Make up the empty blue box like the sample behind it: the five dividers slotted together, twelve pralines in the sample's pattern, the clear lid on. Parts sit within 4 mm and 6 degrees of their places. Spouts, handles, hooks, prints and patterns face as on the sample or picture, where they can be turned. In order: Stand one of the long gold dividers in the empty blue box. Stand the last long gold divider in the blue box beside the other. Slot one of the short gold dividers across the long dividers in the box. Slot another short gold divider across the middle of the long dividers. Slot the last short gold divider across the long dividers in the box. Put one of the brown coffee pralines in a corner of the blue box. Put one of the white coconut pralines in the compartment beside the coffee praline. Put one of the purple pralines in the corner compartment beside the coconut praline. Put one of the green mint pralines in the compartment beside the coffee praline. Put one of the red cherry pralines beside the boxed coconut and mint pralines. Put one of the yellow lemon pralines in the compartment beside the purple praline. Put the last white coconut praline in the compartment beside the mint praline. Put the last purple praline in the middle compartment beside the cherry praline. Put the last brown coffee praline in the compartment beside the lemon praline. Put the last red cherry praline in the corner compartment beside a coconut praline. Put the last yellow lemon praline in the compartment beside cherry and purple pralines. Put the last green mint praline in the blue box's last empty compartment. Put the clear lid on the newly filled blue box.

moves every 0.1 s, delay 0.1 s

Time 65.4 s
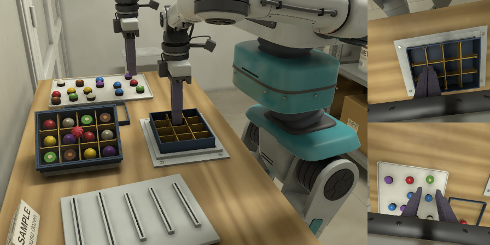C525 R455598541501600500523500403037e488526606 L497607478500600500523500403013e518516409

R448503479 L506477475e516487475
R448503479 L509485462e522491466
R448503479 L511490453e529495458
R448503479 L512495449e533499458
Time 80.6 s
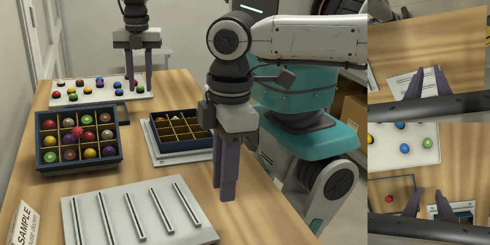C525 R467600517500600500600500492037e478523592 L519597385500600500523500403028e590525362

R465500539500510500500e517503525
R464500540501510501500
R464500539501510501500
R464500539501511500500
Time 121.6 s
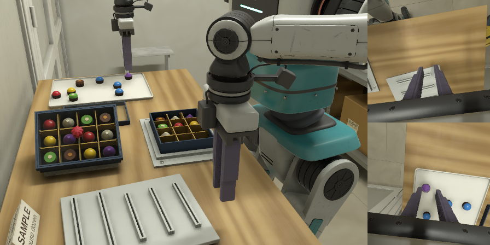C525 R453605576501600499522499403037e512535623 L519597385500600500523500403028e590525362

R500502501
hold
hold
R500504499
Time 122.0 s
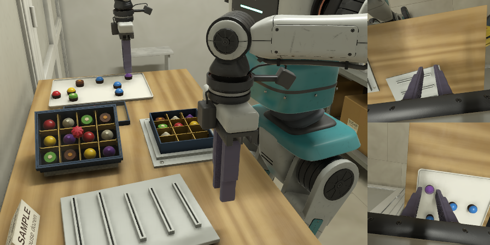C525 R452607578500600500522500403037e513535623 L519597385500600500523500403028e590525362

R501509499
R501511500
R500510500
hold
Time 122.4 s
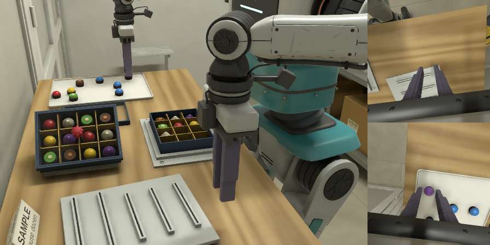C525 R453611578500600500522500403037e512535623 L519597385500600500523500403028e590525362

hold
R500500500
hold
R500500500500500500497
R500500500500500500496
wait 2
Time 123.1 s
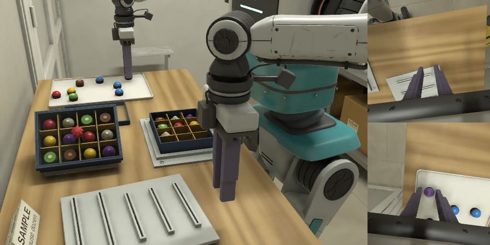C525 R453612578500600500522500403037e512535623 L519597385500600500523500403028e590525362

hold
R500500500500500500497
hold
R500500500500500500497
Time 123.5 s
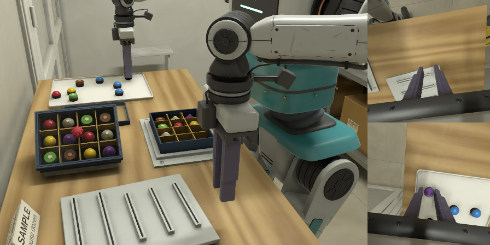C525 R453612578500600500522500403030e512535623 L519597385500600500523500403028e590525362

hold
R500500500500500500497
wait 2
R500497499
R501485497
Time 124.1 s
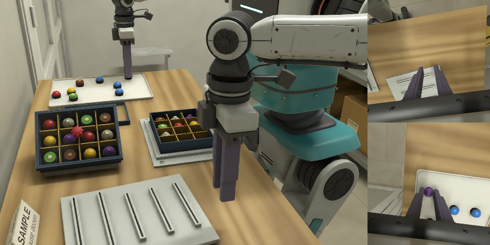C525 R453612578500600500522500403026e512535623 L519597385500600500523500403028e590525362

R503472493
R509470481
R514475467
R518484457
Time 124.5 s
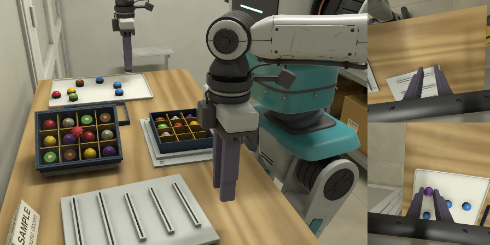C525 R455601572500600500522500403026e510534622 L519597385500600500523500403028e590525362

R521493452
R522498451e474485484 Le501500500
R522499450e471481480
R521500450
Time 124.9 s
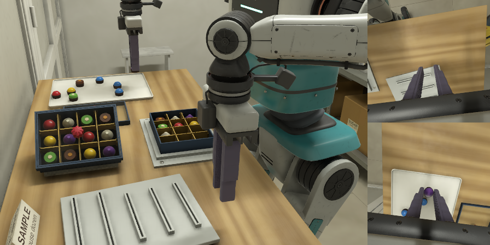C525 R464598551500600501522501403026e499527615 L519597385500600500523500403028e590525362

R522501449
R522500449
R521500449e467482460
R522500449e469481455
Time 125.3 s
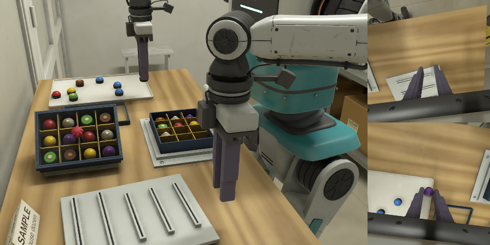C525 R474598529500600501522501403026e483520599 L519597385500600500523500403028e590525362

R521500449
R521500449
R521500449
R521500449e484491443
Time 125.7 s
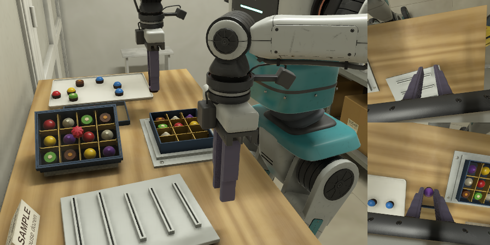C525 R483598507500600501522501403026e472514575 L519597385500600500523500403028e590525362

R522500449e489492442
R522500449e494495443
R521500449e498498444
R521501450e502500445
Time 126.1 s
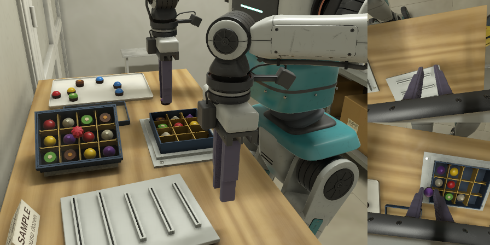C525 R492598484500600501522501403026e469512549 L519597385500600500523500403028e590525362

R520503452e506502448
R517509461
R512514473
R505518486
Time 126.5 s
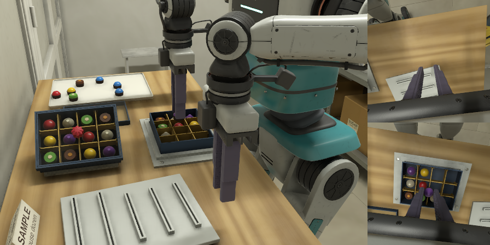C525 R500601465500600501522501403026e471514530 L519597385500600500523500403028e590525362

R501517496
R500510500
hold
hold
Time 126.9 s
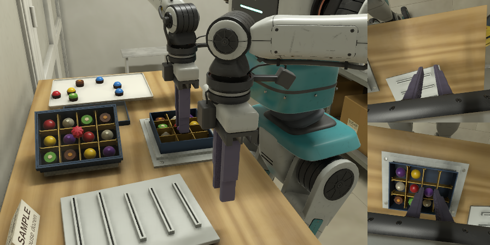C525 R501606463500600500522500403026e471517528 L519597385500600500523500403028e590525362

hold
R499500500500500500511
hold
hold
hold
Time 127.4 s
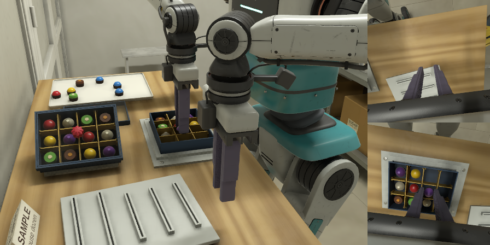C525 R501607463500600500522500403026e471517528 L519597385500600500523500403028e590525362

hold
hold
R499495502
R496486505
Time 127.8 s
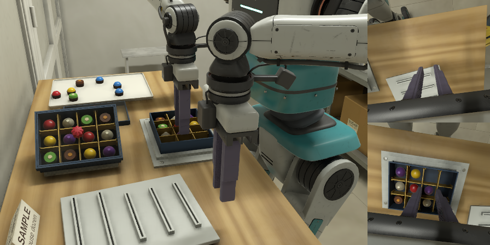C525 R501606463500600500522500403037e471516529 L519597385500600500523500403028e590525362

R487483514
R476487526
R468493535e493495545
R465497538e495497548
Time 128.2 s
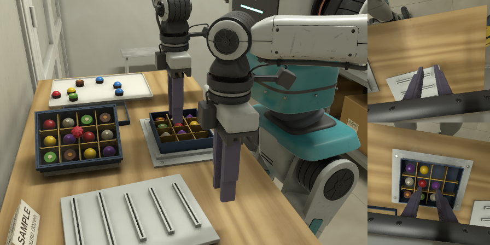C525 R493600471500600500522500403037e468514543 L519597385500600500523500403028e590525362

R465499538e498500547
R465500538
R465500538
R465500539
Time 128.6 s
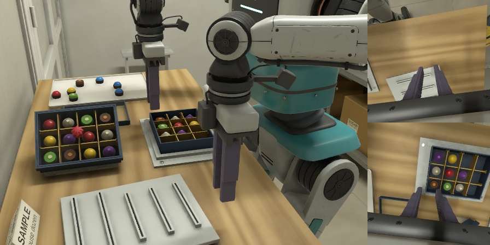C525 R478600488500600500522499403037e469515564 L519597385500600500523500403028e590525362

R464501538
R464500537e509504536
R465500538e511503534
R465500538e511504529
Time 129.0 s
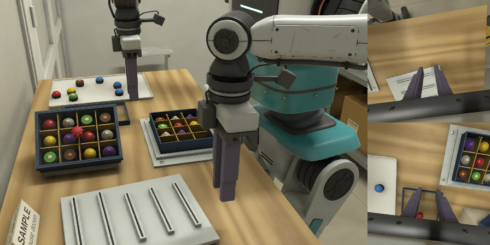C525 R463600505500600500522499403037e473517580 L519597385500600500523500403028e590525362

R465500538
R465500538
R465500538
R465500538
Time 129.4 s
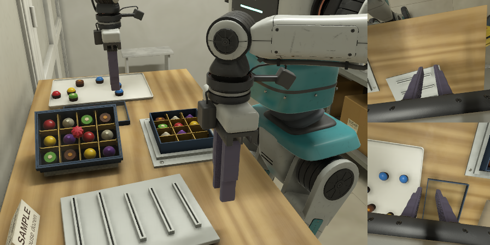C525 R447600522501600500522500403037e478521591 L519597385500600500523500403028e590525362

R465500538e508502513
R464500537
R464500537
R465501538
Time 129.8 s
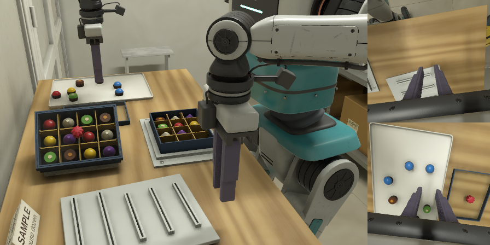C525 R432600539501600500522500403037e480522596 L519597385500600500523500403028e590525362

R466503538
R466506537
R471512531e496504495
R480519520e495505494
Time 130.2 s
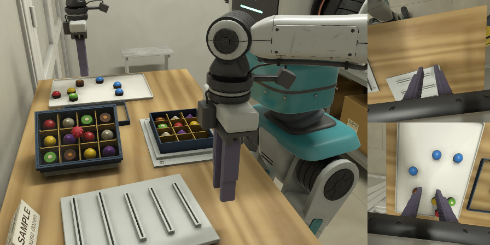C525 R419601554501600500522499403037e480525596 L519597385500600500523500403028e590525362

R489517510e497505496
R496509503
hold
hold
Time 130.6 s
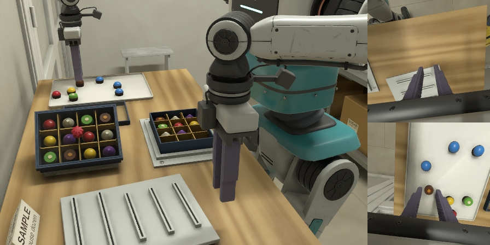C525 R413608560500600500522500403037e478526594 L519597385500600500523500403028e590525362

hold
R500506501
R500512501
R501509501
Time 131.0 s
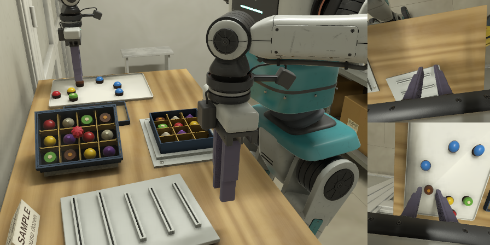C525 R413609560500600500522500403037e478527594 L519597385500600500523500403028e590525362

R500503500
hold
R500500499
R500500499500499500497
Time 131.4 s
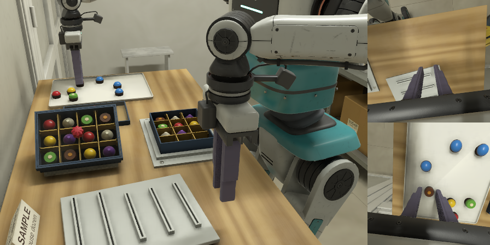C525 R413611560500600500522500403037e478528594 L519597385500600500523500403028e590525362

hold
R500500500500500500500
hold
R500500500500500500497
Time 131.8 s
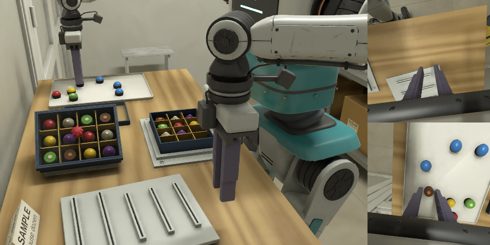C525 R413611560500600500523500403034e478528594 L519597385500600500523500403028e590525362

hold
R500500500500500500497
hold
R500500500500500500497
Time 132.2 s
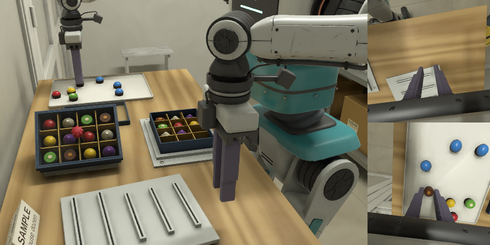C525 R413611560500600500523500403028e478528594 L519597385500600500523500403028e590525362

hold
R501497500
R502484499500500500497
R505471495
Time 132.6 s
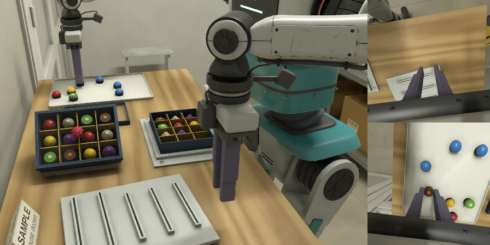C525 R414608559500600500523500403025e479527594 L519597385500600500523500403028e590525362

R516470485
R527476474e507488507
R534485468e506490506
R538493464e504494504
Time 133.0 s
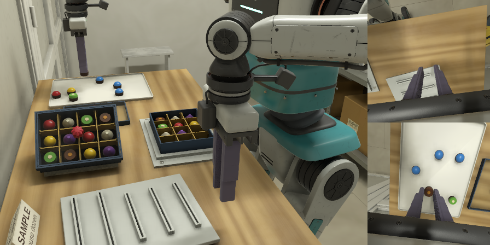C525 R424597549499600500523501403025e482522597 L519597385500600500523500403028e590525362

R540498463e501495500
R540499462
R540500462
R539500462
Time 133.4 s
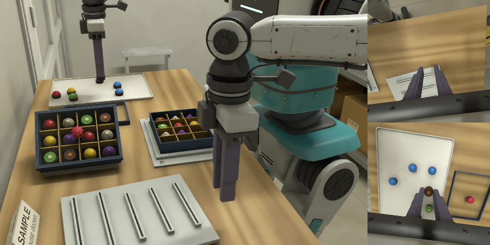C525 R439597535499600501523501403025e482521597 L519597385500600500523500403028e590525362

R539501462
R540500462e490493482
R540500463e489490477
R539500463e488492474
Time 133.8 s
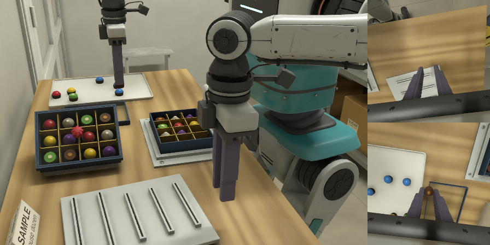C525 R458597516499600501523501403025e476517588 L519597385500600500523500403028e590525362

R540500463e488492471
R540500462e488492466
R539500462e489492462
R539500463e491492458
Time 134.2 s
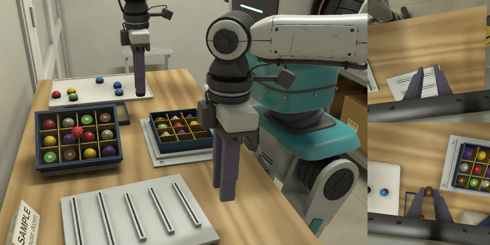C525 R476597500500600501523501403025e471514572 L519597385500600500523500403028e590525362

R540500462
R540500462
R539500463
R539500463
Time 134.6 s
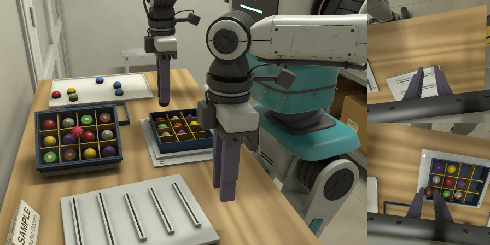C525 R493597483500600501523501403025e469511551 L519597385500600500523500403028e590525362

R539502462e506495449
R538505464
R530511472
R520518481
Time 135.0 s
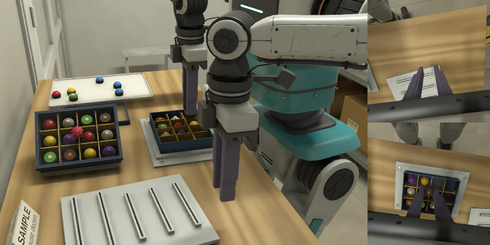C525 R509599468500600501523501403025e472511530 L519597385500600500523500403028e590525362

R510520490
R503518496
R500511500
hold
